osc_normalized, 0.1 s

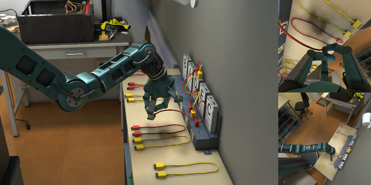R 379 -439 64, 9 13 -99, -5 99 12, 15, tips 0 22 124, 11 6 150, -11 6 150. Base. Camera -597 -290 688, 87 -9 -48, -10 -99 0

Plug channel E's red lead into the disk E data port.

[-0.027, 0.005, 0.146, -0.117, 0.012, -0.008, 0.83, 0.000, 0.000, 0.000, 0.000, 0.000, 0.000, 0.000, 0.000, 0.000, 0.000, 0.000, 0.000]
